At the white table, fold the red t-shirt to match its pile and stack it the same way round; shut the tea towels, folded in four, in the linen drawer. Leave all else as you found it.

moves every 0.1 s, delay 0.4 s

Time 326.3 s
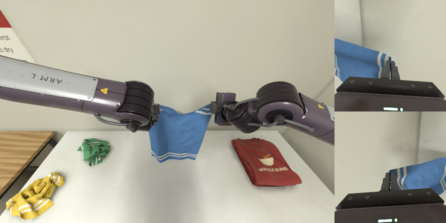C540 R550580360499547588501588453001e621555273 L482581360500547588500412547002e418511290 E500540

E500544
E500549
E500535
hold
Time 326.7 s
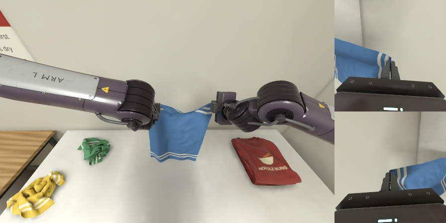C541 R550580360499547588500588453001e620555272 L483580360500547588500412547002e418511290 E500541

hold
hold
hold
hold
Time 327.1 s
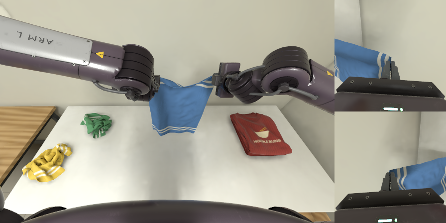C551 R550577362499547588500588453001e621551275 L483577362500547588500412547002e419508292 E500551

hold
R496499499499500500500 L496499499499500500500
R495499500498500500500 L493500500
R493500502497500500500 L490501502498500500500
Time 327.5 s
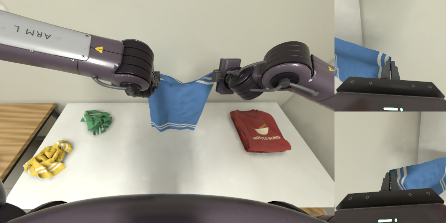C552 R550577363499547588500588453001e621551275 L483577362500547588500412547002e418508293 E500552

R490501503496500500500 L487501503496500500500
R488501504495501500500 L483501505495500500500
R487501505495501500500e485493519 L481502505494500500500
R487502505494500500500e487486516 L480502505494500499500
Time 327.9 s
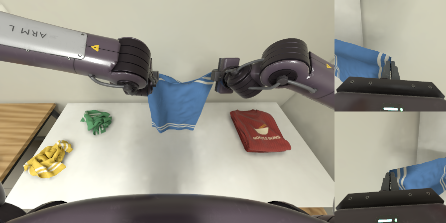C552 R549577363499549587501587451001e620551277 L481577363500548588500412548002e417508292 E500552

R487502505494500500500e486483515 L481501505494500499500
R487502505494500500500e485485515 L481502505494500500500
R488502505494501500500e484484514 L482502505494500501500
R490501504494501500500e487487511 L484501505495500500500
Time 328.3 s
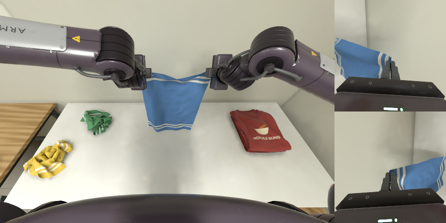C552 R544578366499555583500583445001e615549283 L474578365500556583500417556002e409510289 E500552

R492501503495500500500e490492508 L487502503495500500500
R494501502497500500500e493493505 L490501502496500500500
R496500500498500500500e494494504 L493500501498500500500
R499499499e497497502
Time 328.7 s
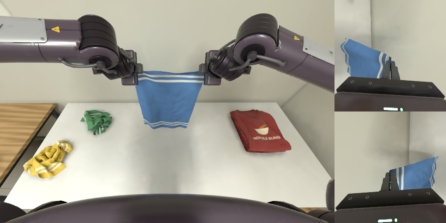C552 R539579369500563578500578437001e609541289 L466579369500563578500422563002e402512286 E500552

Re499500501
hold
hold
hold
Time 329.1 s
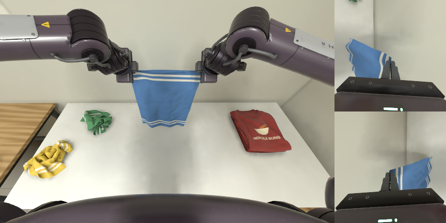C552 R537580370500567575500575433001e605538292 L463580370500567575500425567002e399514284 E500552

hold
hold
hold
R501499498
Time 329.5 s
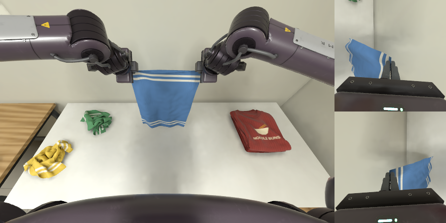C552 R537580370500567575500575433001e605537292 L463580370500567575500425567002e399514284 E500552

hold
hold
hold
hold
hold
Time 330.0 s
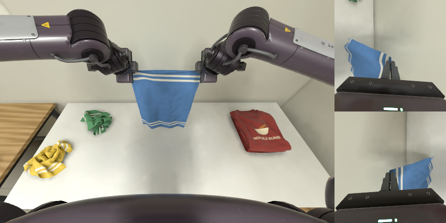C552 R537580370500567575500575433001e605537292 L463580370500567575500425567002e399514284 E500552

hold
hold
R501500499 L499500499
R500502502499500500500e497498502 L500502502499500500500
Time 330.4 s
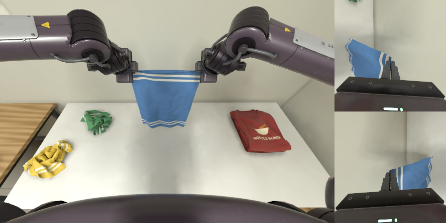C552 R537580370500567575500575433001e605537292 L463580370500567575500425567002e399514284 E500552

R500505504498500500500e496495502 L500505504497500500500
R500509503496501500500e494493503 L500509503496500500500
R499513500494501500500e493493504 L501513500494500500500
R498516491492500500500e493491503 L501517492492500500500
R499518483490500500500e495490501 L500519483490500500500
R499518477490500500500e497489499 L500518477490500500500
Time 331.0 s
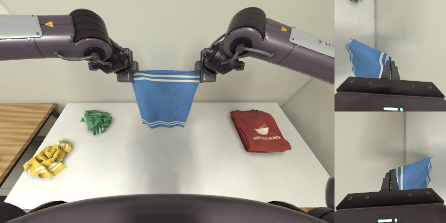C552 R536582372500568573500573432001e604536292 L463582372500569573500427569002e400514285 E500552

R499516475490500500500e497490499 L500516475490500500500
R500515475491500500500e498491498 L500515474491500501500
R500515475491500500500e498491498 L500515475492500500500
R500515475492500500500e499492498 L501514475492500500500
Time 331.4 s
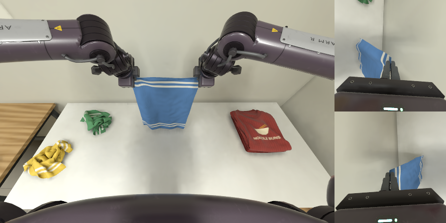C552 R536589367500577564500564423001e602532292 L463590367500577563500437577002e401516286 E500552

R500514475493500500500e499491497 L500514475493500500500
R500513474493500500500e499491497 L500513474493500500500
R500513473493500500500e501496498 L500513474493500500500
R500513473493500500500e501500500 L500512474494500500500
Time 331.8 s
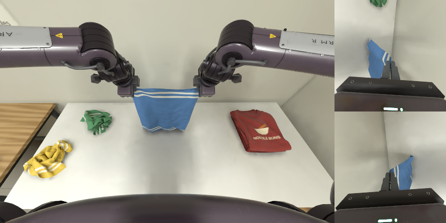C552 R536596357500585553500553415001e602527291 L463597357500585553500447585002e400516287 E500552

R500513474494500500500e500498499 L500513474494500500500
R500513474493500500500e499494498 L500513474493500500500
R500513474493500500500e499497499 L500513474493500500500
R500513474493500500500e500502501 L500513474493500500500
